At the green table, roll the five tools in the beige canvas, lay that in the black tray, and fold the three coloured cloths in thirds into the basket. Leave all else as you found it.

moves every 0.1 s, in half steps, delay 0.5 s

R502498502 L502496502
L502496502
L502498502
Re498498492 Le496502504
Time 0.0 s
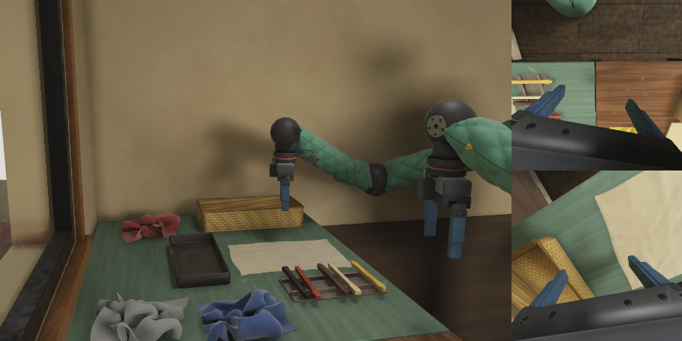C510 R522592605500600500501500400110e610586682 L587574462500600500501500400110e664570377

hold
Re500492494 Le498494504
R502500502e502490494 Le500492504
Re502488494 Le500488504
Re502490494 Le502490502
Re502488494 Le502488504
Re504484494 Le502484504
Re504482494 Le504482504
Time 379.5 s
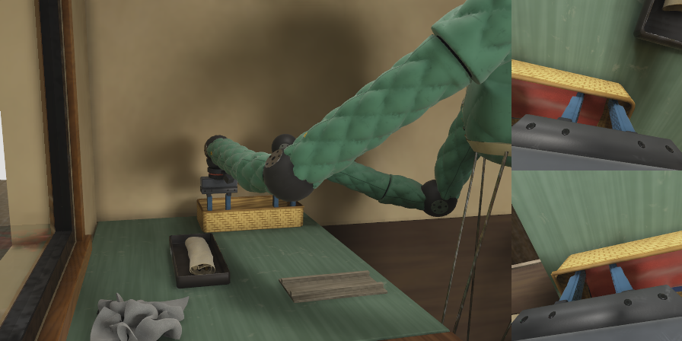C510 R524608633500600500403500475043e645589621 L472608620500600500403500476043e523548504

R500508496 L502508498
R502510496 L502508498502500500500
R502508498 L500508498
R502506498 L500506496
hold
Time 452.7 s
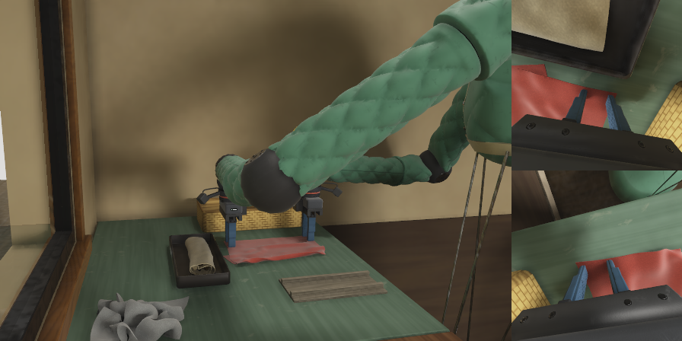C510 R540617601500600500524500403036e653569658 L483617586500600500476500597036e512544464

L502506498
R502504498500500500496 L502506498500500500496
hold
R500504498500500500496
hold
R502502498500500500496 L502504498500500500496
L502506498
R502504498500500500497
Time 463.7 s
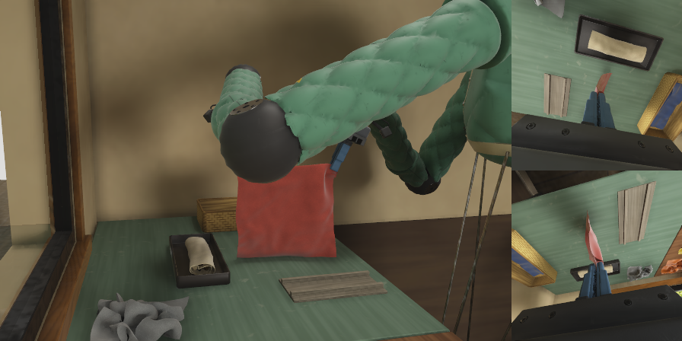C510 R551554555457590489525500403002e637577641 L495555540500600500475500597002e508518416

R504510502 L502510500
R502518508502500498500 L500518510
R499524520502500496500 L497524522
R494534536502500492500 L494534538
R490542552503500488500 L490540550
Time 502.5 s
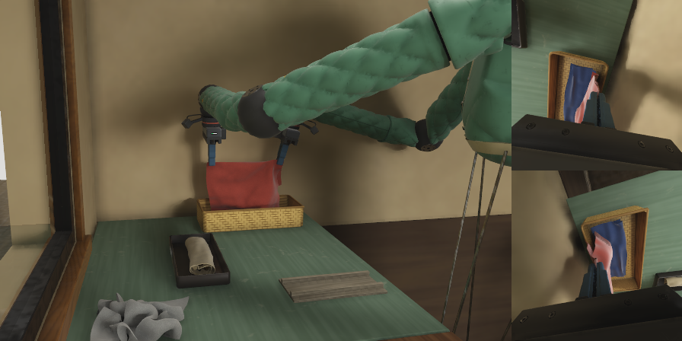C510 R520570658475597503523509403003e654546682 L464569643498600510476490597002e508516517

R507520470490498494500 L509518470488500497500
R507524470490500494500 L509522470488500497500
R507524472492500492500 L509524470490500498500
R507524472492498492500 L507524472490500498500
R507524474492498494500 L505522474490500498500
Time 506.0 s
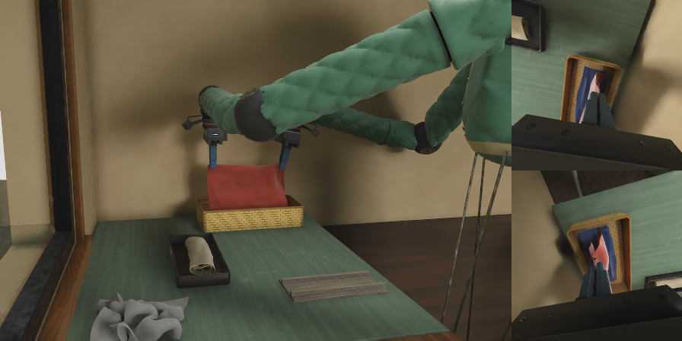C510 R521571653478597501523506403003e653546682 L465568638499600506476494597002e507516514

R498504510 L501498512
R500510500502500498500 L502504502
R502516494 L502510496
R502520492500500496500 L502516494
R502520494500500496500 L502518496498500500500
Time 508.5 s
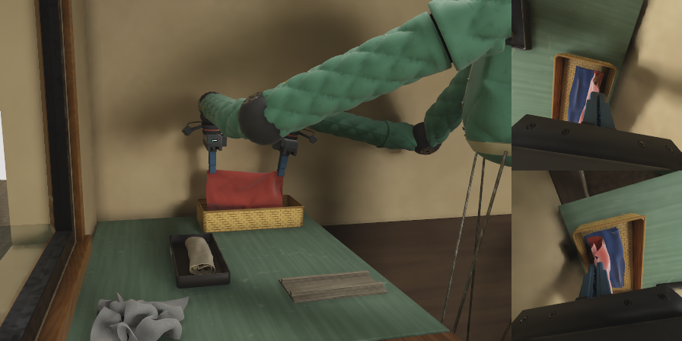C510 R521581654482598502524506403003e653549679 L465576639499600506476494597002e509520515

R507518474492498496500 L507522476490500498500
R507518476492498496500 L507520478492500498500
R505518478492500496500 L507520478492500498500
R505516480494500496500 L505520478492500498500
R505516480494500496500 L507520480494500498500
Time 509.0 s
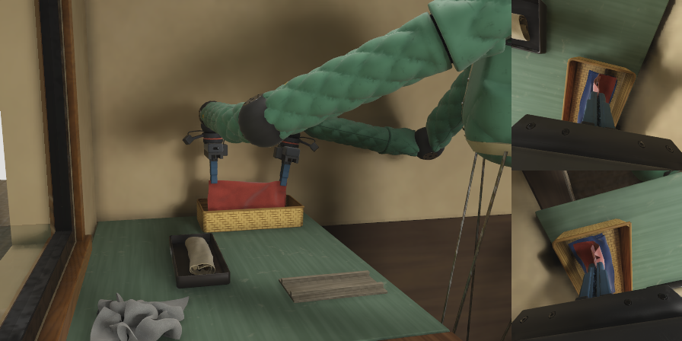C510 R523587648486599491525495403003e653553676 L467583632501600495476505597002e509521515

R505516480496500496500 L507520480494500498500
R505514482496500496500 L505516482
R503506488 L503508488
L502500494498500500500
hold
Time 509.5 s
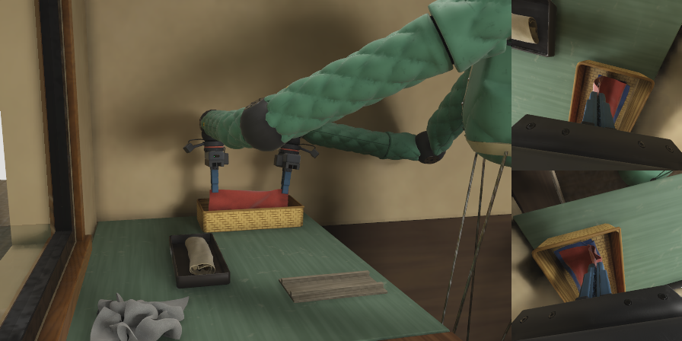C510 R524593642489598484525487404003e653556674 L468590627503599488476513596002e510523514

hold
hold
R498498510504500498500 L496498510506500500500
R495500522510500498500 L493502522510500502500
R493502528512500497500 L493504528510500502500
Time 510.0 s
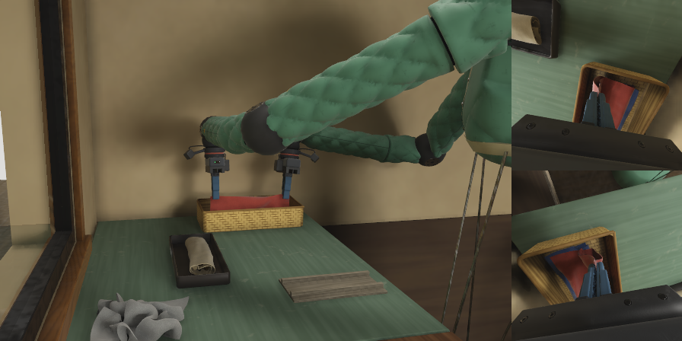C510 R525596639491598482525484404003e653557672 L469593625504599485476516596002e511524514

R495504526510500500500 L497506526508500502500
R495506524508500500500 L497508520508500502500
R495508522508500500500 L497510518508500504500
R495510518508500500500 L497512516
R497512516 L497516516504500502500
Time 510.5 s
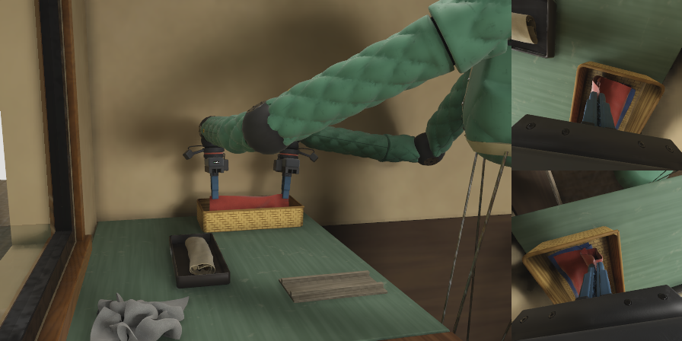C510 R524596643492599486524488404003e652556673 L467594628503599489476512596002e512524517

R499516514504500500500 L499518514504500502500
R499518512506500500500 L498520510506500502500
R498518510506500500500 L500520508
R498516508504500500500 L498522506504500500500
R498518508504500500500 L500524506504500502500
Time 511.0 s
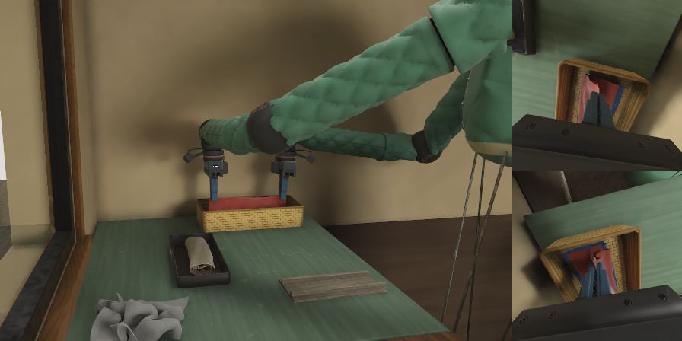C510 R522599649493599492524494403003e651554674 L466597634502600494476506597002e514525521

R498522506504500498500 L500526504504498502500
R498522506504500498500 L500526502504500502500
R500522504504500498500 L500524502
R502512502504500498500 L500514500502500500500
L502502498
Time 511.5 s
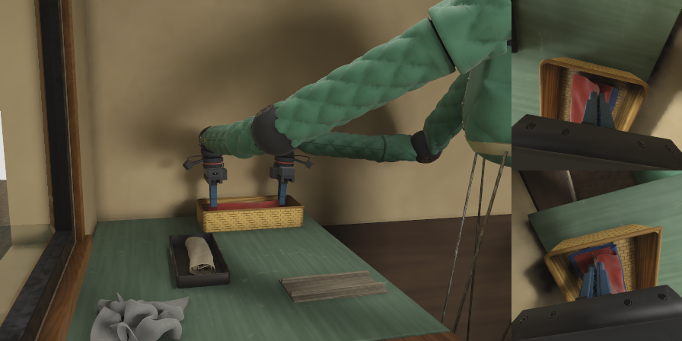C510 R522604653493600496524498403003e650555674 L465604637501600498476502597002e517527524

hold
hold
hold
R498496502500500500515 L502496502500500500514
R496496508500500500519 L500496506500500500519
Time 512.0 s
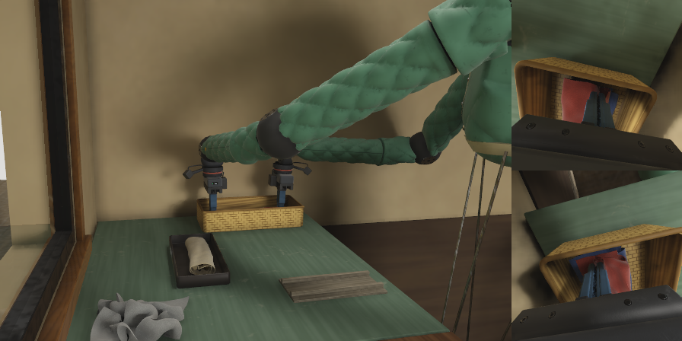C510 R521610654495600499525500403003e649556673 L465610638501600500476500597002e519528526

R496496510 L500496508
R498496508500500500506 L500494504500500500509
R498494504 L502492502
R498492502 L500492502
R500484500502500502500 L500482502502500502500
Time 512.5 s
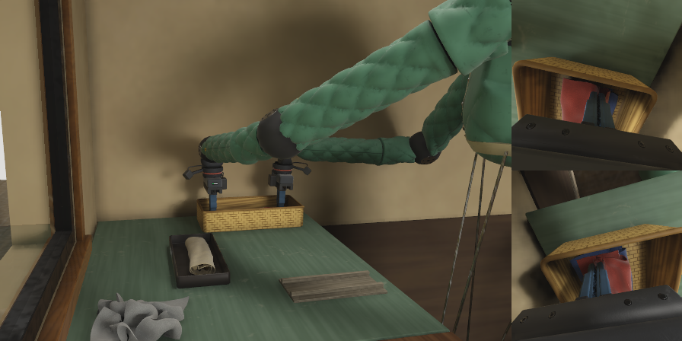C510 R521610655495600499525500403020e649555673 L465610639501600500476500597017e520528527

R502472500504500502500 L502470502
R502460500506500502500 L502458498
R500452498504502502504 L502450498500500500504e495474518
R502452492 L500450494e495474512
R503454486500500504507 L502450490500500500506e494480508
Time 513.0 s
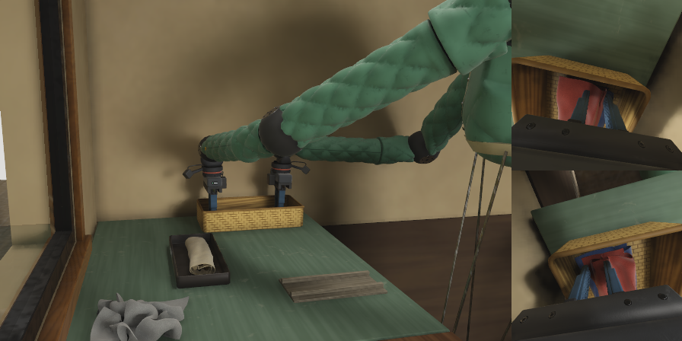C510 R520609657495600499525500403026e649555674 L465609641500600500476500597026e520527529

R505454478498500506500 L505454482e492488496
R509450472496500506503 L507450476500500500504
R510448463494498508500 L509448470
R510452461492498508500 L509450470
R507470474494500506500 L505468478
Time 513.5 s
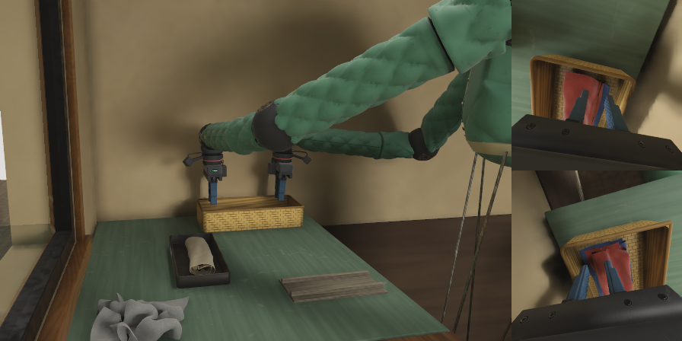C510 R520598656493600502524503403033e649552676 L465598641500600500476500597032e516524524

R502486490
hold
L502498500
hold
hold
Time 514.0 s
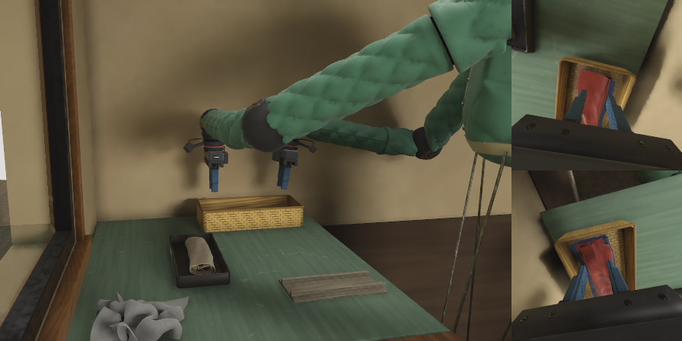C510 R522587648486599497524500403036e652552677 L466587634499600500476499597036e510523515

R502494494
hold
hold
hold
R496488460 L496486460
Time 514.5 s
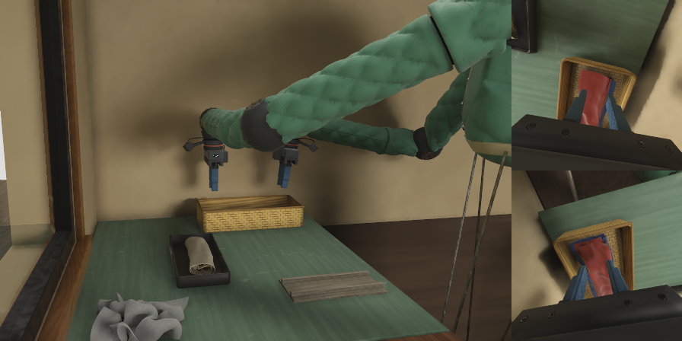C510 R522587649486599497524500403036e652552677 L466587634500600500476500597036e510523515

R492480422500500502500 L492476422500500502500
R488476400500500502500 L483474399500500504500
R486478401498500502500 L486474401
R484484405498500502500 L486480403498500502500
R482490405498500504500 L484484403e483498425
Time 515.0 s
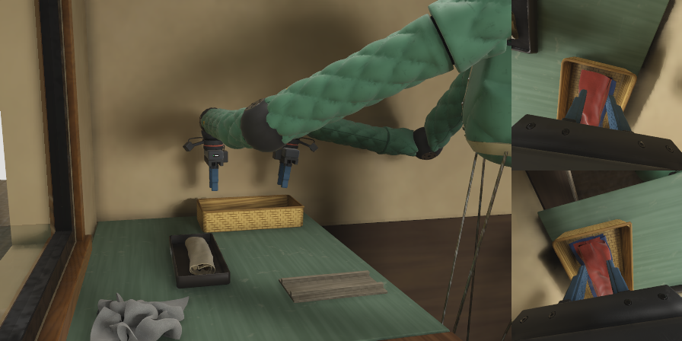C510 R522586646486599496524500403036e651552676 L466586632500600500476500597036e509523512

R478494405 L482488405498500502500e485496427
R476496405500500502500 L480488405498500502500e489498426
R470496401500500502500 L480492403498500502500e493500424
R465498399 L475492399498500504500e492496422
R463496400500500502500 L473492399
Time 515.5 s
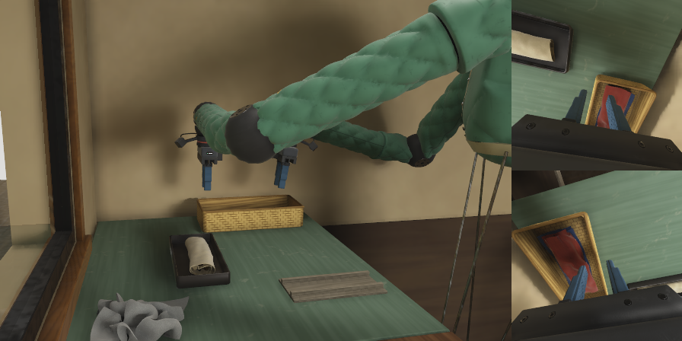C510 R518582621484599496524500403036e641559667 L462581607497600500476499597036e503525486

R463498398498500504500 L473492399500500502500
R461498400 L474492403500500502500
R460496402 L474494405498500504500
R458496402500500502500 L474494407498500504500
R458496402 L474496407498500504500
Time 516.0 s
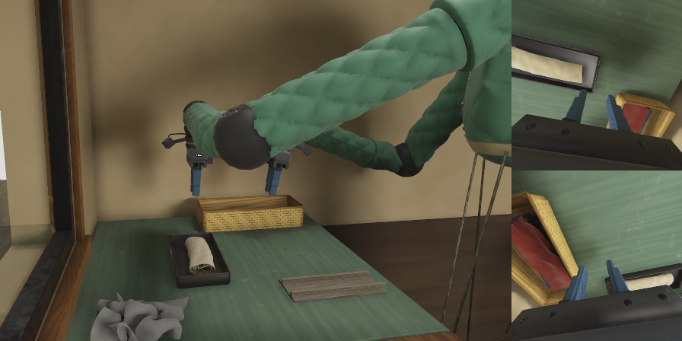C510 R509582596482598495524500403036e626565654 L456579582494600498476500597036e500524463

R460498404500500502500 L474496407
R458496404498500504500 L476494407498500502500
R460496404 L478494409498500504500
R464496408 L478496413
R466498407500498502500 L478498415
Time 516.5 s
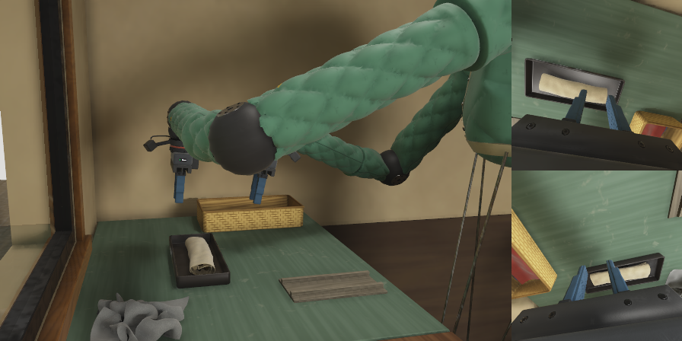C510 R498582569481598495524500403036e610568637 L449579557491600498476500597036e502521441

R464500410 L480498417500500502500
R464504412500500502500 L482502417500500504500
R466508409 L482504415498500504500e516484449
R468512411498500502500 L482506419
R468514413 L483508423500500502500
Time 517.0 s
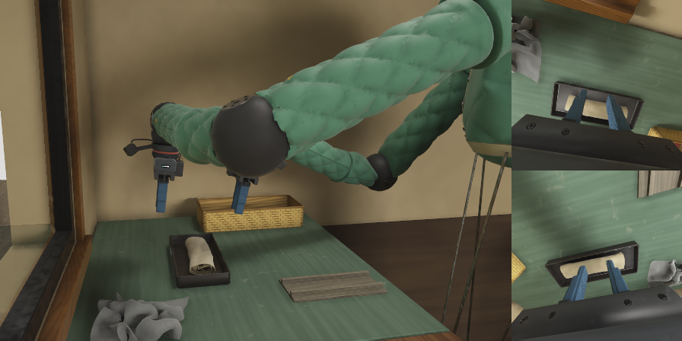C510 R488582544479598495524500403036e596568618 L442578533488599497476500597036e505518422

R466518413 L484512421
R466520413500500504500 L484512421498500504500
R466522411 L485514423
R466522413 L485516425
R468522415e460470422 L485516427500500502500
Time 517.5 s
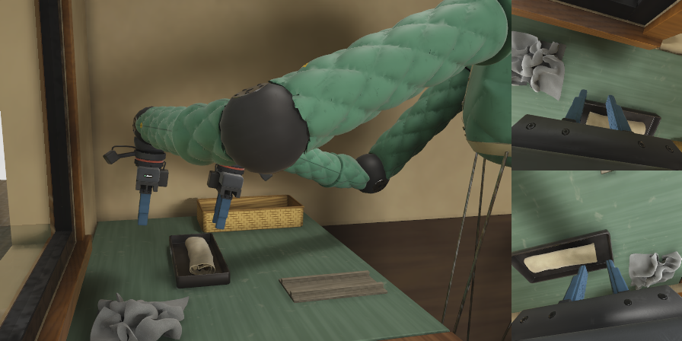C510 R478586520478597494524500403036e586566600 L437581511486599497476500597036e511513406

R470524421 L487516431
R482514451 L494508456
L499500484
hold
hold
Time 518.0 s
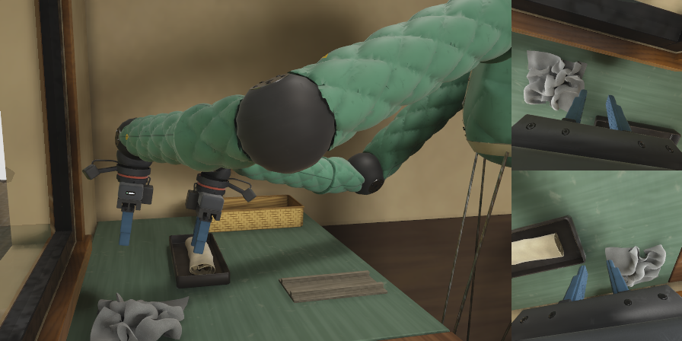C510 R469592497477597494524500403036e577561580 L432586491484599496476500597036e517511393

hold
hold
L502496500
R504498504 L504496502
L504496504
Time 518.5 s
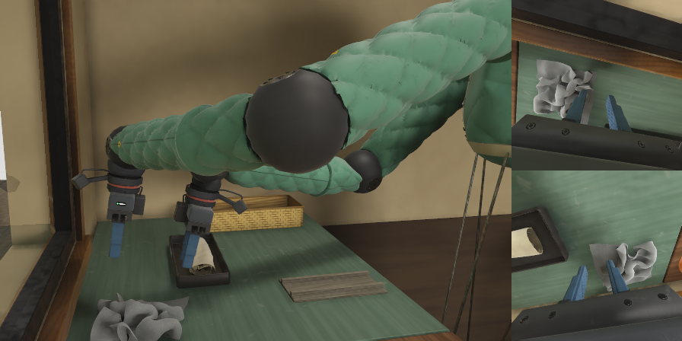C510 R466595491477597494524500403036e575559575 L431587485484599496476500597036e519510390

hold
hold
hold
R500508494500504498503 L500510492
R496520490498508496505 L495524484500498500497
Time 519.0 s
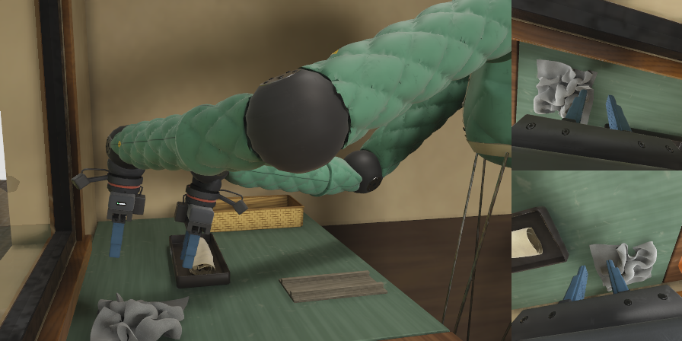C510 R466595491477597494524500403036e576560575 L431587485484599496476500597036e519510390

R495526488498510496500e487486473 L493532480500498498500
R496524490498510498500e481482481 L493530484
R496520492500508498500e479478485 L495528488500500498500
R498520494500508496500e479478483 L498526490
R498518494498508496500e479476483 L498526490
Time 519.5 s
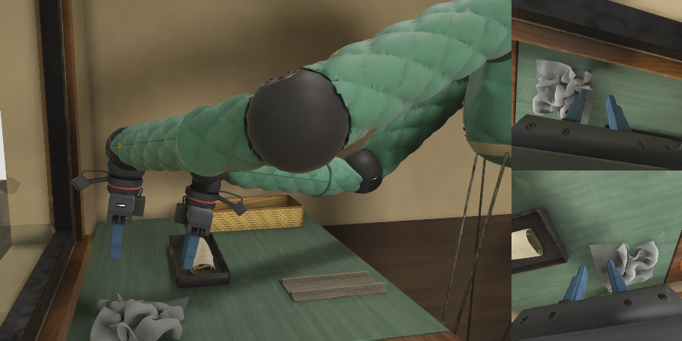C510 R466597491478597494522499402041e575559573 L430590484484599496476500597035e519511390

R498520494498506496500e479478485 L498526490500500498500
R498518496500506498500e479478483 L498526492
R498518496500506498500e479476483 L498524492
R498516496500506496500e479474481 L500522494500500500500
R500516498500506496500e479476481 L500522496500500498500
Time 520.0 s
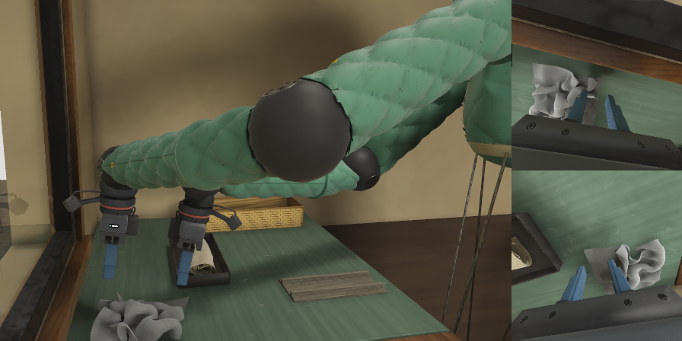C510 R464604488481598495514498401041e572556572 L428599480486599496475500597033e520513391

R500514498500504498500e481478483 L500522498
R500512498500502498500e483478485 L500522498
R502512500e487484483 L502526500
R504514500 L504526500
R504514500 L504524502
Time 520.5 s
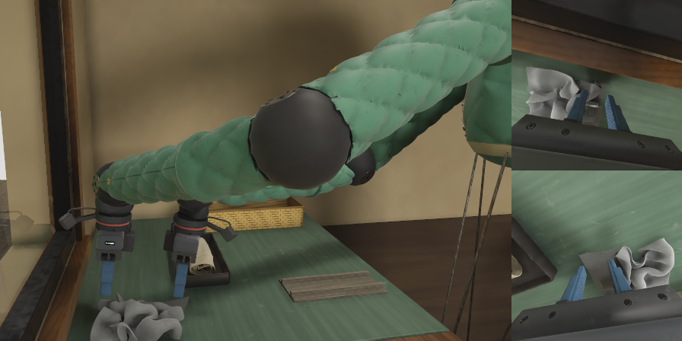C510 R463610487484599496508498400041e569553571 L427606478488599496475501597033e520516393

R502512502 L504522500
R502506502 L502512500
hold
hold
hold
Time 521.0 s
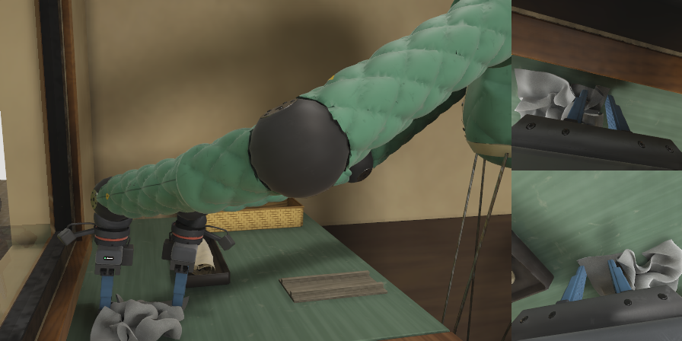C510 R462614486485599496507497400041e568551571 L427614478488599496475501597033e520519395

hold
hold
R504494502
L502494502
R502496502
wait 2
L502498500
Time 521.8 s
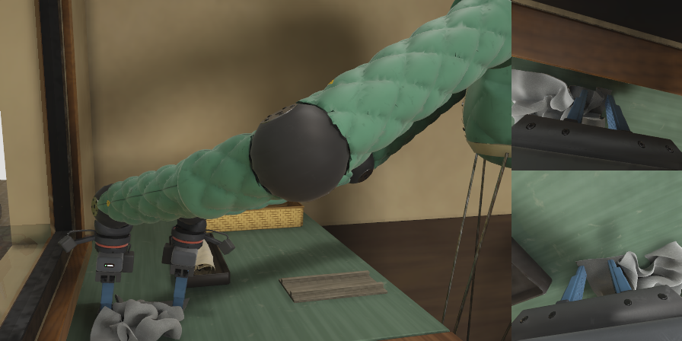C510 R462615487485599496507497400041e568552570 L427616478488599496475501597033e520520395

R504502500 L502504500
R504506498 L502508502
R502506498 L502508502
R502506500 L502508502500500500497
hold
R502504502 L502506502
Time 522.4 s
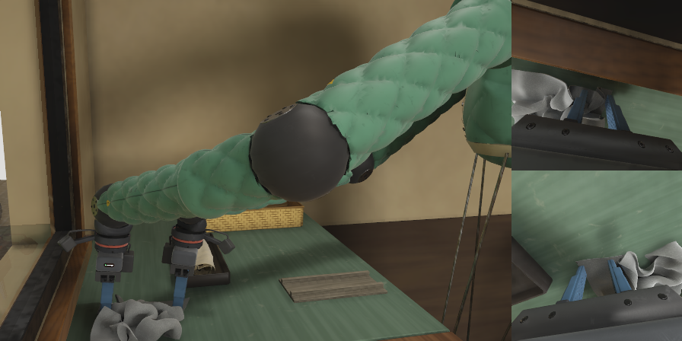C510 R462616487485599496507497400041e568552570 L427616478488599496475501597033e520520396

L502506502500500500496
hold
L504504500500500500503
R502502502498502500496 L504504500500500500497
hold
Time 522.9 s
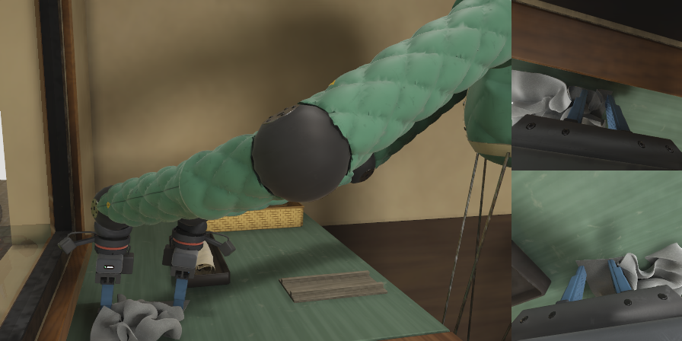C510 R463616486485599497507498400041e568551569 L427616478488599497475500597030e520520396

R502502502498500500496
hold
hold
hold
hold
hold
